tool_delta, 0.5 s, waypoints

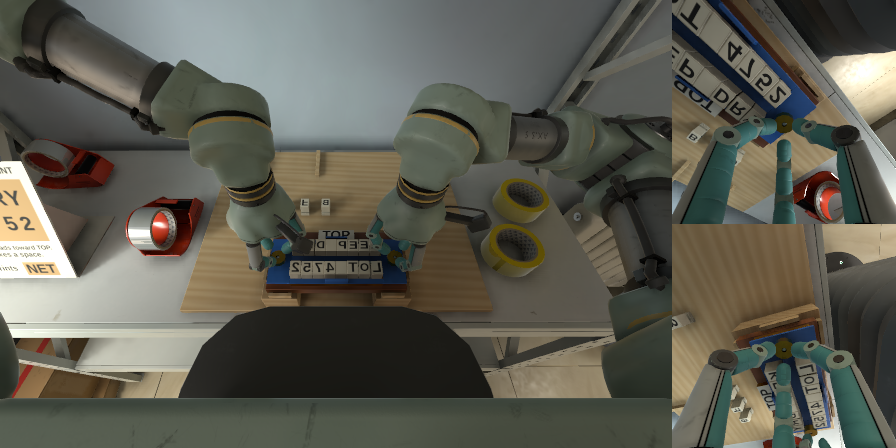R 105 407 235, -1 100 -1, -71 -1 -70, 21, tips 0 -20 147, 16 9 147, -16 9 147. L -106 406 236, 0 100 0, -24 0 -97, 21, tips 0 19 146, 16 -9 146, -16 -9 146. Base. Head 0 54. Camera 1417, 0 81 58, 100 0 0

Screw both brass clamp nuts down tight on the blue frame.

R530453437500500458538t500482500i517510500m484511500 L443502438500500458539t500519500i517490500m483490500 B500499500 E503499
